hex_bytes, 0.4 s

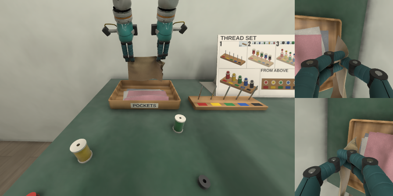R 59 82 486, -1 89 45, 13 44 -89, 0, tips 0 -4 145, 12 -4 145, -12 4 148. L -77 85 487, 1 90 44, 0 -44 90, 0, tips 0 4 142, 12 -6 145, -12 -7 145. Base. Head 3 32. Camera 258, 0 53 85, 100 0 0

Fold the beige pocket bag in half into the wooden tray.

82E84B8178007F35CBFFF8008008008008008008008008007CF7BF815800800800FFF800800800800800800800800800800800800800800
